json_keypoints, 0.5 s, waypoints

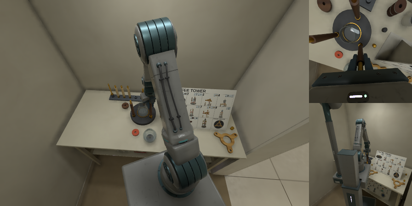R 495 -22 175, 0 0 -100, 10 -100 0, 19. Base. Head -19 52. Camera -5 125 861, 58 -21 -79, -33 -94 0
{"arm": {"points": [494.9, -22.0, 294.5, 493.1, -2.6, 174.6, 496.9, -41.4, 174.5]}, "base": [0.0, 0.0, 0.000], "head": [-0.338, 0.903]}

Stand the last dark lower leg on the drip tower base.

{"arm": {"points": [495.2, -21.9, 282.2, 494.3, -11.9, 162.2, 496.3, -31.8, 162.2]}}
